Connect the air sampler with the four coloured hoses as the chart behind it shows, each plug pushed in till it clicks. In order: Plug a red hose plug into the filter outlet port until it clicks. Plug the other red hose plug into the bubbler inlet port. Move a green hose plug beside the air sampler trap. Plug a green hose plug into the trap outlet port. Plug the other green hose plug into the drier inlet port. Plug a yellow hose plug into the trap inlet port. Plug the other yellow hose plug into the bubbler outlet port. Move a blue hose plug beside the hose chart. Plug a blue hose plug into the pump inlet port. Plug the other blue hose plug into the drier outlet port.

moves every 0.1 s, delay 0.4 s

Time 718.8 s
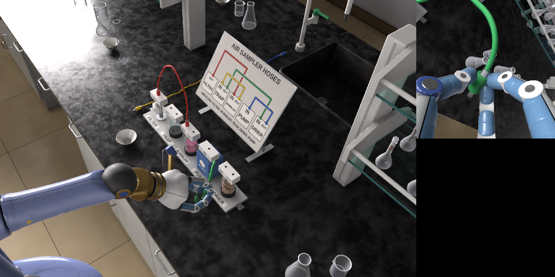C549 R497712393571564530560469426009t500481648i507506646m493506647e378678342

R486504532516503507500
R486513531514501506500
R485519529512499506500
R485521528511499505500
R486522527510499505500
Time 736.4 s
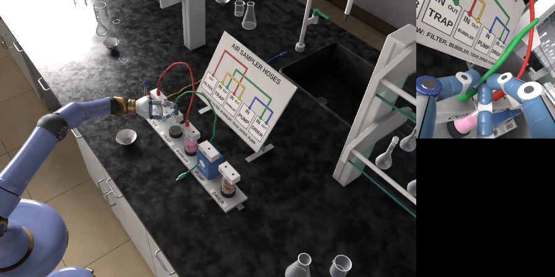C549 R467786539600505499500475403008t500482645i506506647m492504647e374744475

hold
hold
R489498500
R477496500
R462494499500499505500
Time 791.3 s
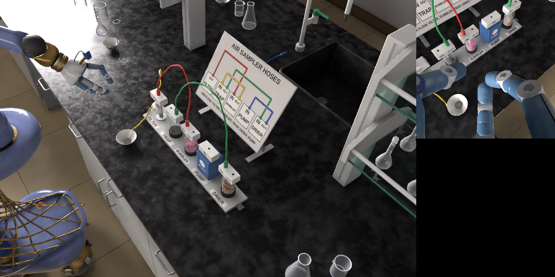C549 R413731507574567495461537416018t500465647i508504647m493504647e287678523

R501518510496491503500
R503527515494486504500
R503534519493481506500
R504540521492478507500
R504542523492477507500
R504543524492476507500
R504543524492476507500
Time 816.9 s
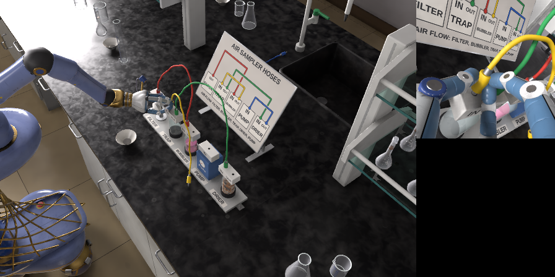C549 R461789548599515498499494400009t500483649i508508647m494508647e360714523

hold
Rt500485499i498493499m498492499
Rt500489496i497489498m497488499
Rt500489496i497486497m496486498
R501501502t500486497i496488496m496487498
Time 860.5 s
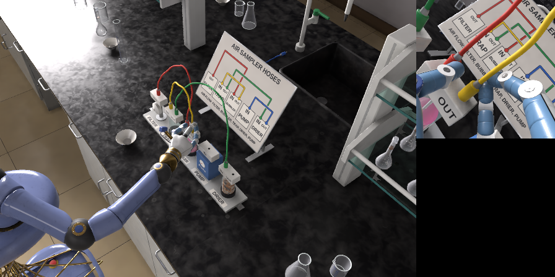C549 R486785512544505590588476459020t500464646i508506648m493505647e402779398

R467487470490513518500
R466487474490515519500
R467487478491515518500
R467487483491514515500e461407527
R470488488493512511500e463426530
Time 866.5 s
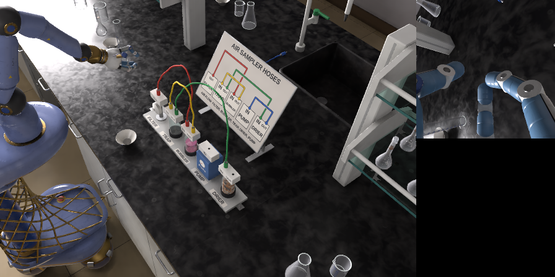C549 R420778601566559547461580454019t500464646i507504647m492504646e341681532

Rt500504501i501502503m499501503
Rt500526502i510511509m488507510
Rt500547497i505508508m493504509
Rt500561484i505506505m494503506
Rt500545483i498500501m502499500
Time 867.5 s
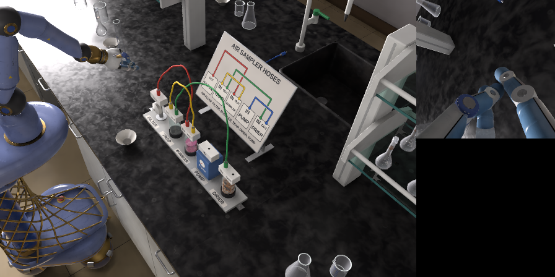C549 R420778601566559547461580455025t500523638i515513656m483509656e341681532

Rt500488508
Rt500488508
Rt500487508
Rt500485507
Rt500485507
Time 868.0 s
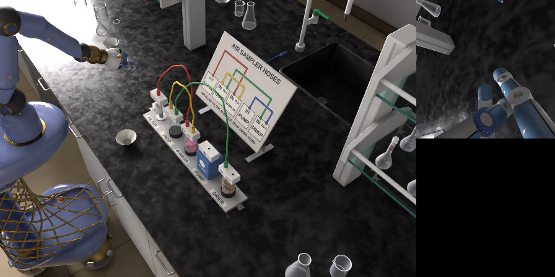C549 R420778601566559547461580455029t500533630i513512656m485508655e341681532

Rt500485506
Rt500485505
Rt500484504
Rt500484504
Rt500484503
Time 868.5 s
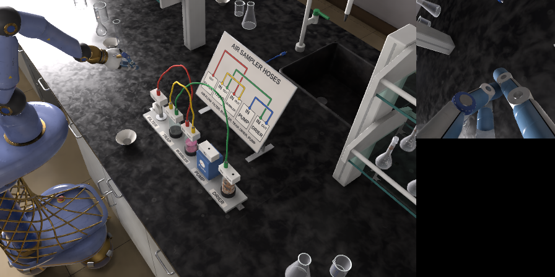C549 R420778601566559547461580455015t500512643i513512656m485508655e341681532

Rt500484502
Rt500484501
Rt500487498
Rt500489496
Rt500490496
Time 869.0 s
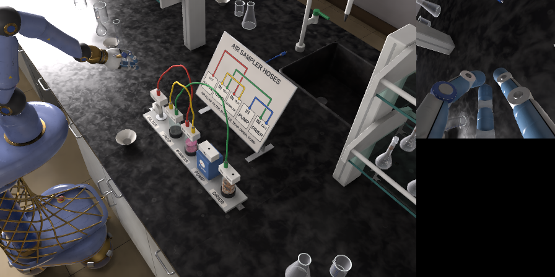C549 R420778601566559547461580455015t500489650i513512656m485508655e341681532

R500500501
hold
hold
R507506504501501499500t500501500
R515513508502501497500t500502499
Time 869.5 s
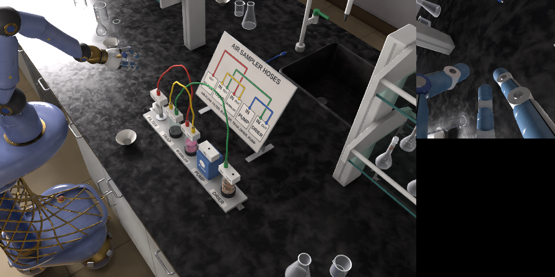C549 R420778601566559547461580455028t500469647i513512656m485508655e341681532

R524520513503502495500
R530525517504502493500t500502499
R534528519505502493500
R536529520505503493500
R538528518505504492500
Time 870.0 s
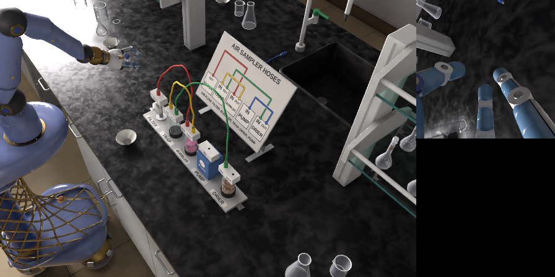C549 R423781603567557547462581456030t500466646i513512656m485508655e347683533

R540527517505504493500t500499500
R542525514504504494500
R543522512503504495500t500498501
R545519510503505495500
R547518508502505496500e518536514
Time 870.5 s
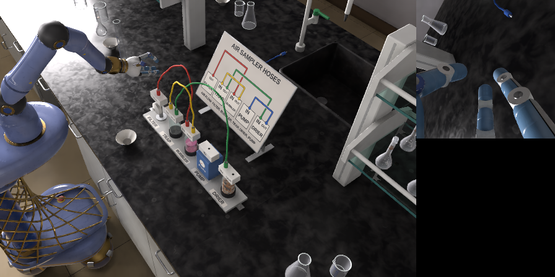C549 R442795613576544547470589464029t500468645i513513656m485508655e374701540

R548517506501505497500e514534515
R547515505501505497500
R546514505502506497500t500501500
R542512504501505498500
R533509504501504498500t500501499
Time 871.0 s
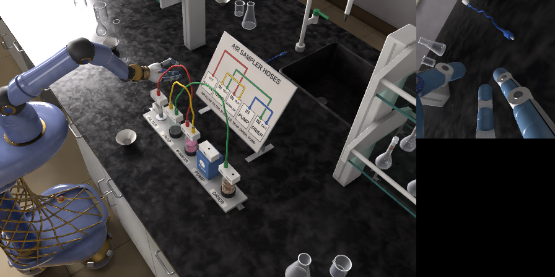C549 R464806618583536543475592471030t500465646i513513656m485508655e389723547

R523506502501503499500t500501499
R512503501
R504500500
hold
R500499500
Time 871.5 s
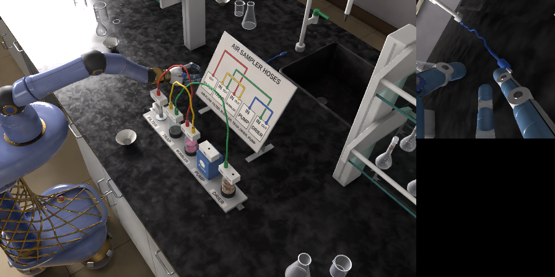C549 R490815621588532535476594475030t500466646i513513656m485508655e394741554

R501500501
R508503504500499499500t500499501
R516506508499497498500
R522509511499496498500
R525509512499495499500t500499500
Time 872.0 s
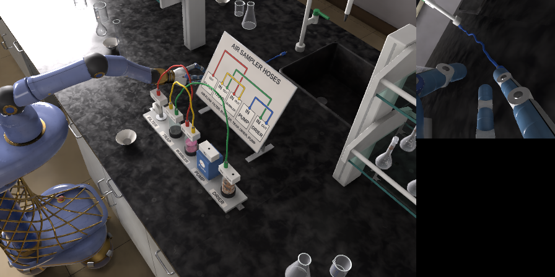C549 R493816621589531534476594476029t500467645i513513656m485508655e394744555

R524510511499495499500
R520510509499496498500
R512509505t500501500
R504509502500499499500
R500509500
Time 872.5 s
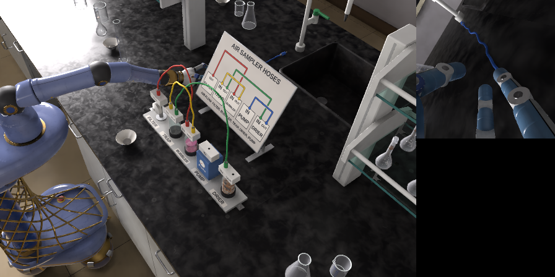C549 R504820626587530539480594473030t500466646i513513656m485508655e395757558

R500509500
R500505500
hold
hold
R500501500
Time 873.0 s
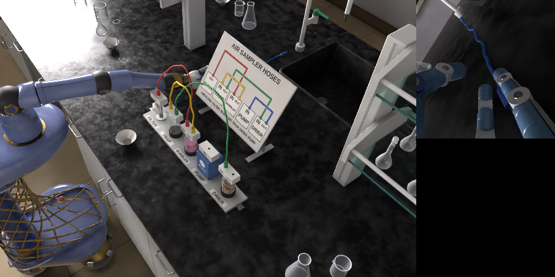C549 R508825628586529542482594472030t500466646i513513656m485508655e393771561

R500503500
hold
hold
hold
R500501500
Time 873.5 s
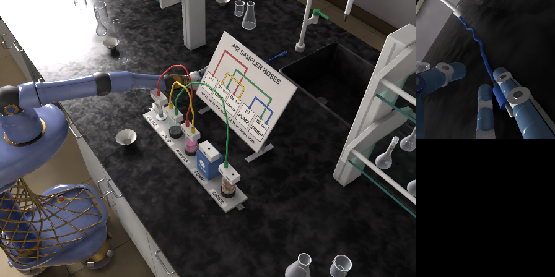C549 R508826628586529542482594472029t500466646i513512656m485508655e393773561

R500502500
hold
hold
R500501500m499501501
hold
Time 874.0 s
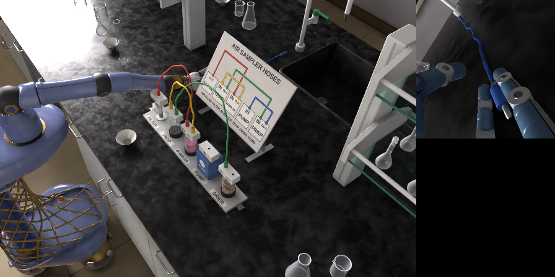C549 R508827628586529542482594472029t500466646i513512656m485508655e393774561

hold
R494500498502500501500
R486500496504501502500t500499500
R478500494503502503500
R472500493502502503500m500501500
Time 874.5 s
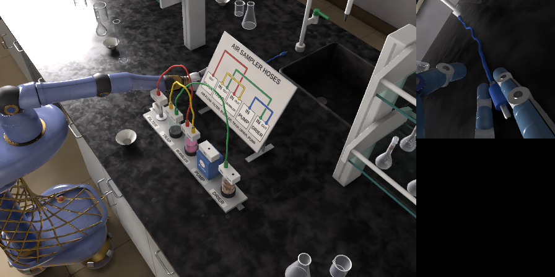C549 R508827628586529542482594472028t500467646i513512656m486506655e392775562

R467500492501502503500e502462491
R465500491499502503500m501501500
R464500491498501503500
R464500491498501503500t500501500
R464500491498500504500
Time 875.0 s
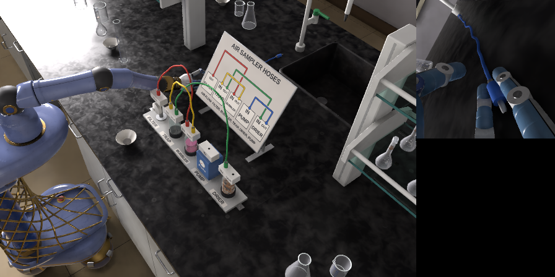C549 R497827625586530541478595477029t500466646i514511656m485507655e396762556

R464500492497500506500
R464499492497499507500
R464499493497499507500m500501500
R464500493497499506500
R464500493496498506500
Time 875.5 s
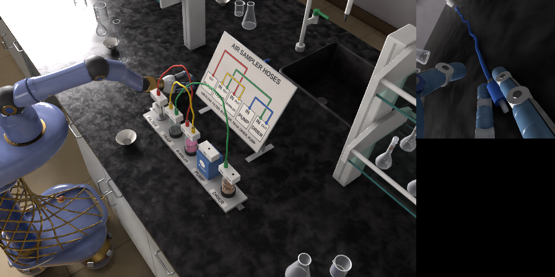C549 R479827621585535539474593475028t500466646i514510656m486507655e395745552

R464500493496498507500
R464500493497498507500t500499500e490477500
R464500493497499507500
R464500493496499507500
R464500493496498507500i500503500
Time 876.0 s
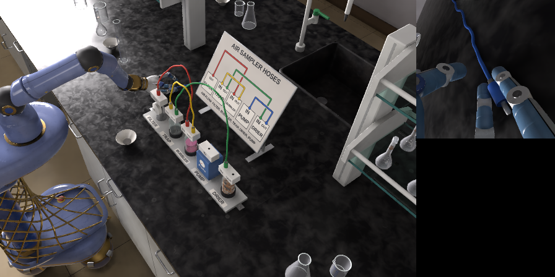C549 R459827617580546539464588469028t500467646i514510656m486506655e392732549

R465498493497498507500m499502501
R475487495498499505500
R486475498498500503500
R494472499499500502500
R498476500
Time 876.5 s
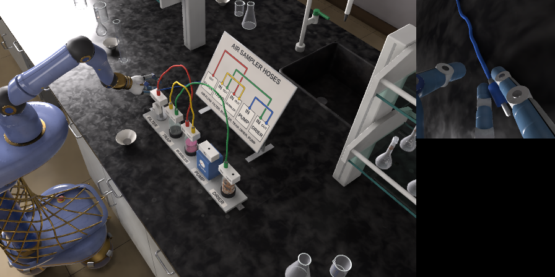C549 R439827613573557538456582463027t500466646i513509655m486506655e387721549

R501486500
Rt500501500
Rt500502499
hold
R500500500t500487500i511502500m491506501
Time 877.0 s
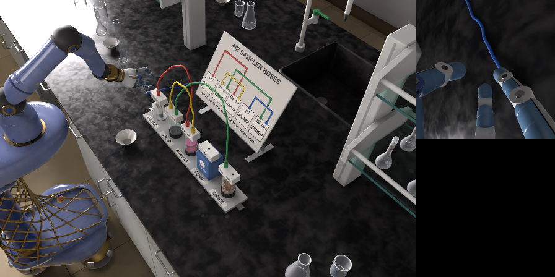C549 R431815612569561538452578461030t500466646i514512656m485508656e379708546

Rt500501500i508500500
Rt500502500i505499500m491506501
Ri497497498m497502500
Ri495497497m501500499
Ri495497497m503499498
Ri495497497m503498498
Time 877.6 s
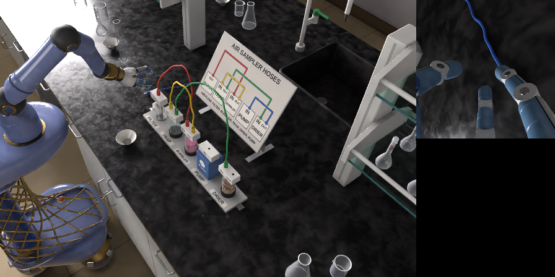C549 R431815612569562538452578461041t500460646i519512655m480511656e378707546

Rt500499500i494496496m505497497
Ri494496496m506496497
Ri494497496m507496496
Rt500499501m507496496
Rt500498501i498499498m506496496
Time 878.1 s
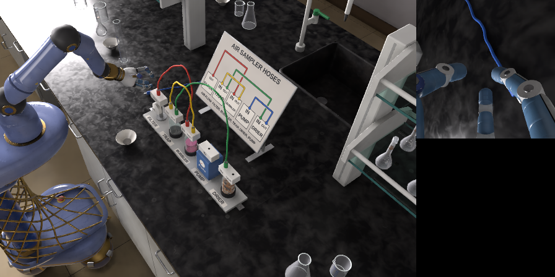C549 R431815612569562538452578461033t500467645i514509652m480512655e378707546

Rm506497496
hold
R500500500498497501500m502499498
R501499499495493502500
R502499498492490504500
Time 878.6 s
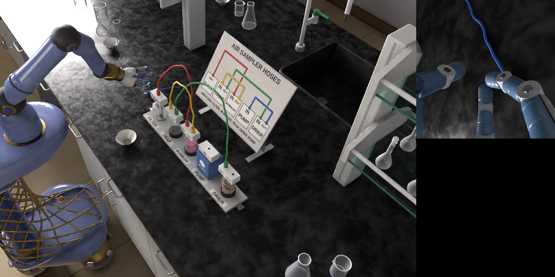C549 R431815612569562538452578461020t500465646i507504647m490506649e378707546

R502499498490487505500
R502499498488485506500
R502499498487483507500
R502499498488483507500
R503498498488483507500
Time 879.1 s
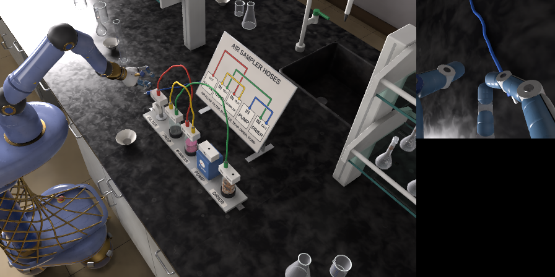C549 R432815612562568540454572449019t500464646i507504647m492504647e376705545

R503499499488483507500
R502499499488483507500
R502500498488483507500
R502501498488482507500e501508514
R503502499489482507500
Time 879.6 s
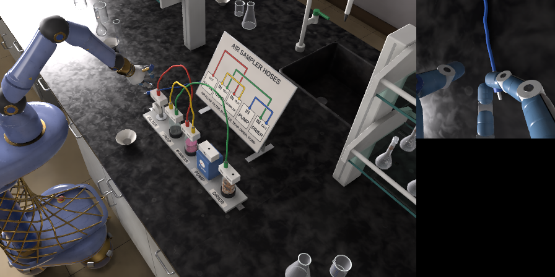C549 R432815611540583539468553421019t500464646i507504647m492504647e370701550

R503503498489483507500
R503503499490482507500
R502503499490482507500
R502503498490482507500
R502504499491482507500
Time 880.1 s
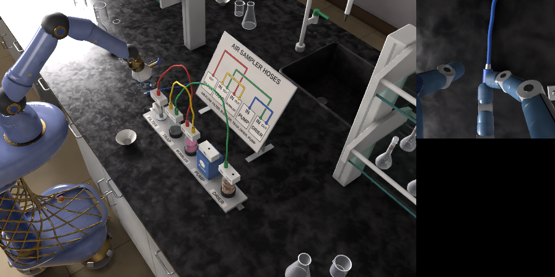C549 R433816610517594530492531405019t500464646i507504647m492504647e368704559

R502504500492483506500
R502503500492484506500
R501502500493488505500
R501502500496492503500
R500501499498496502500
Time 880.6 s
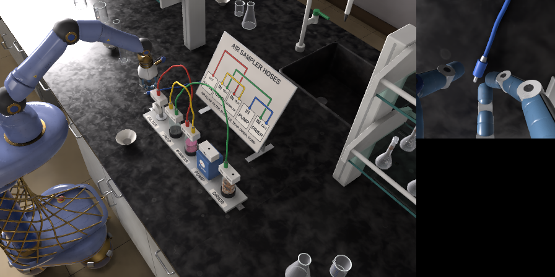C549 R433818609498599516519516403019t500464646i507504647m492504647e374713564

hold
hold
hold
R500508502500501500500
R500516503
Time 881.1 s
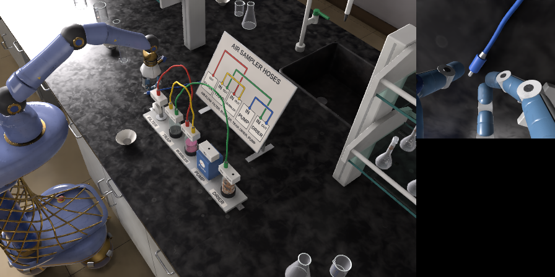C549 R433819608488599505538509408019t500464646i507504647m492504647e378721567

R499519503500502501500
R498518501
R498515500
R499511501
R499506500
hold
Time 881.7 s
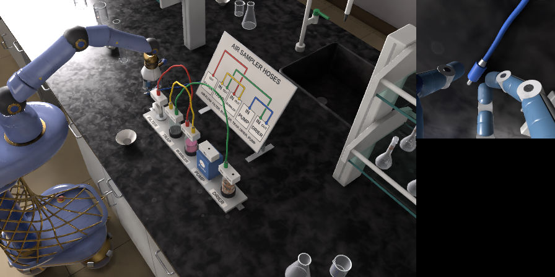C549 R433824609487599505536509407019t500464646i507504647m492504647e379724568

R499502500m501500500
Ri501501501m502500500
Rt500510500i501502502m502501500
Rt500514502
Rt500515502i501502503m502501500
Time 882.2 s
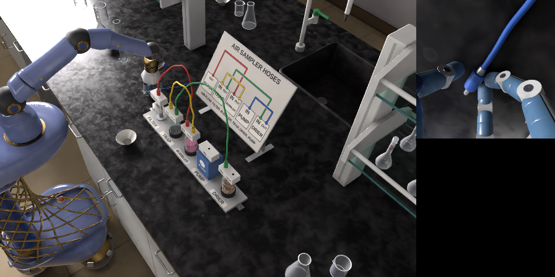C549 R433829609488599505535509407018t500464646i507504646m493504647e380726569

Rt500517500i502503502m501500500
Rt500519498
Rt500521495i503501501m501499499
Rt500525492i503498500m501496498
Rt500530485i504494499m501491496
R501504498499500500500t500531481i504489498m501485495
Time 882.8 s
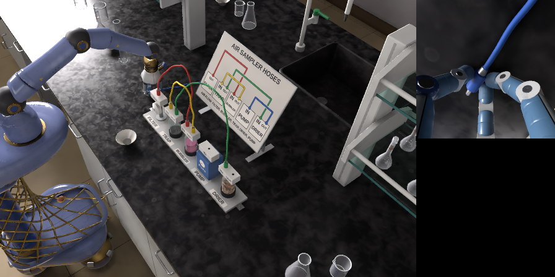C549 R433828609488599505535509407011t500477649i506505647m493505648e380726569

Rt500527483i503483496m502480493
Rt500525483i500481496m505479492
Rt500524483i497479496m507477491
R500503499
hold
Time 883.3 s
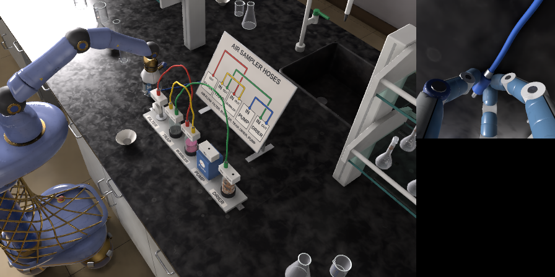C549 R432828610488599505535509407011t500485650i507511647m493511647e380726569

Rt500507498i501495499m500495500
R499503500t500513496i502491498m501492499
R499501500t500518493i503488497m502489498
R499498500t500524490i503484497m503485497
R499493500t500529485i502482496m503482495
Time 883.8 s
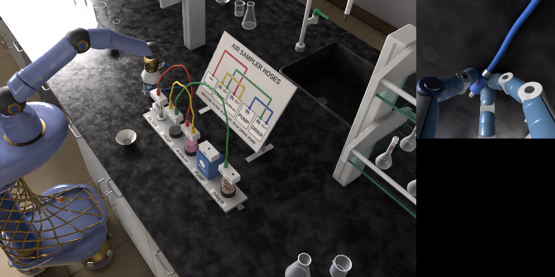C549 R433828609488599505535509407009t500482648i506508647m493507647e380726569

R500487500t500531482i500481495m503480493
R500479500
R497471499502500497500
R487464497505498491500
R479460495508497485500
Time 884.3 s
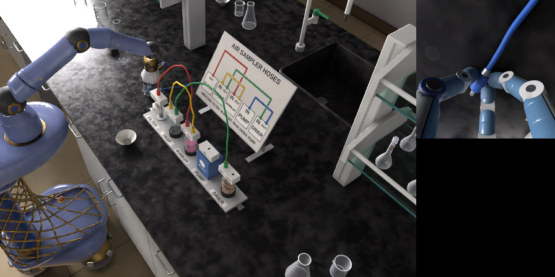C549 R433827609488599505535509407010t500482650i508507647m493507648e380725569

R474459495509496482500
R473458494510496480500
R473458494510497480500
R473458494510498482500
R476457495511500485500
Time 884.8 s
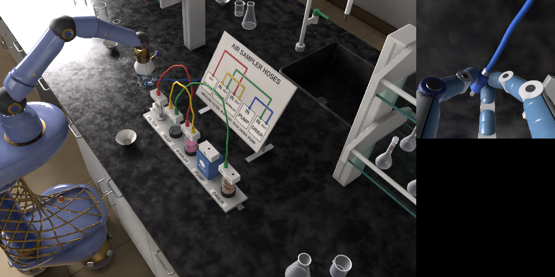C549 R428811608500599511539510408009t500482649i508507647m494507648e369707564

R481456495511502488500
R485455496510504492500
R487455498510506495500
R491455498510508498500
R493455498510509500500
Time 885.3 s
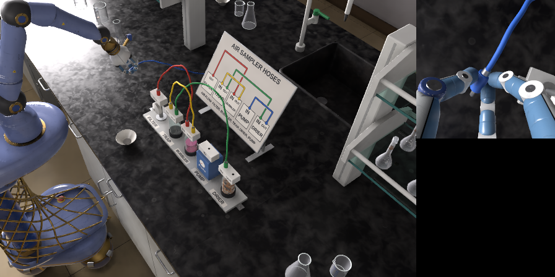C549 R415788606534589531546513412009t500482649i508507647m494507648e341684547

R495455499510509502500
R496456499510509502500
R496455499511510502500
R496455499511510502500
R496455499510510502500
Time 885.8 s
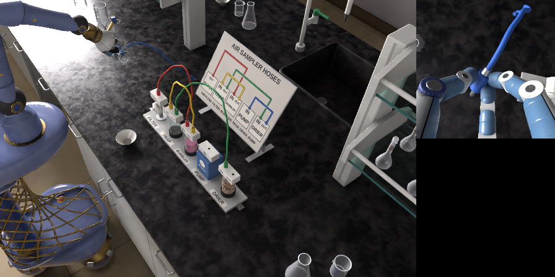C549 R409762605547578542537526411009t500482649i508507648m494507648e323678532

R496456499510509502500
R495456499510509502500
R496459498510509502500
R497467499508507501500
R498478500505505501500
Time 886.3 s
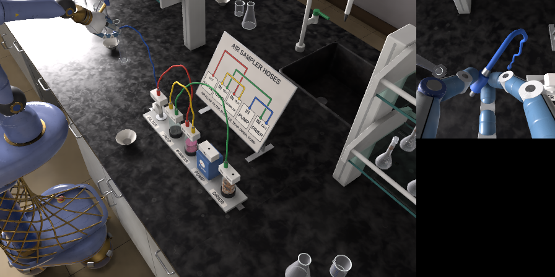C549 R407740604552571547521543412009t500482649i508507648m493507648e313678522

R499490500
R500497500
R500499500500500499500
hold
R500500500
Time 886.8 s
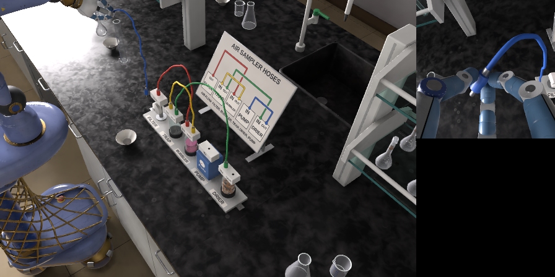C549 R405719604557565550506558419009t500482649i508507648m493507648e308678519

hold
hold
hold
hold
hold
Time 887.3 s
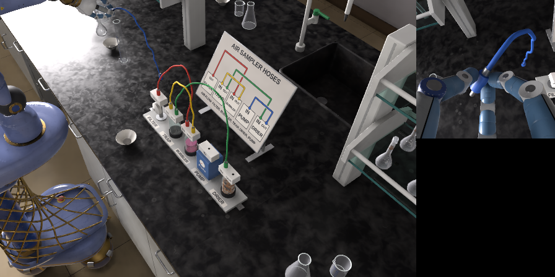C549 R405718604558565550505558419009t500482649i508507648m493507648e307678519

hold
hold
hold
hold
hold
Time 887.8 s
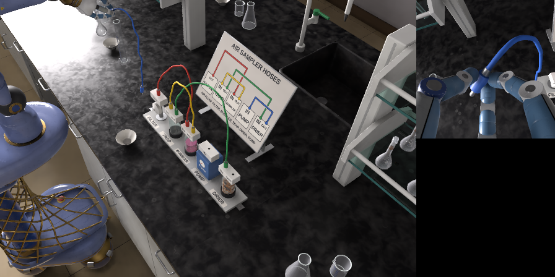C549 R405718604558565550505558419009t500482649i508507648m493507648e307678519

hold
hold
hold
hold
hold
